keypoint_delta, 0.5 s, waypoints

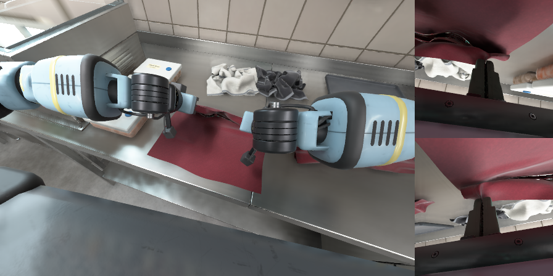R 161 349 299, 23 71 67, -94 -1 34, 2. L -62 341 384, 25 70 67, -94 0 34, 2. Base. Head 12 54. Camera 392, 0 81 58, 100 0 0

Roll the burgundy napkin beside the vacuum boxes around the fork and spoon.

R495526486501485514509485511 L495526486509485511501485514 B500500500
